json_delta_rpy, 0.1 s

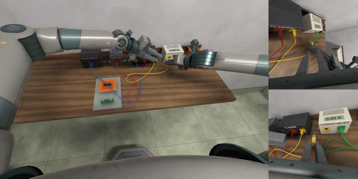R 653 -280 78, 70 26 -66, 2 -94 -35, 13. L 638 -199 138, 13 -82 -56, 0 -57 82, 24. Base. Camera 128 -9 566, 57 -6 -82, -10 -100 0

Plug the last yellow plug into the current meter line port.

{"right": {"position": {"x": 2.8, "y": -4.8, "z": -3.0}, "rotation": {"roll": -1.7, "pitch": 0.1, "yaw": 0.0}, "grip": 0.00}, "left": {"position": {"x": -9.2, "y": 4.2, "z": 5.5}, "rotation": {"roll": 1.3, "pitch": -0.9, "yaw": 1.4}}}
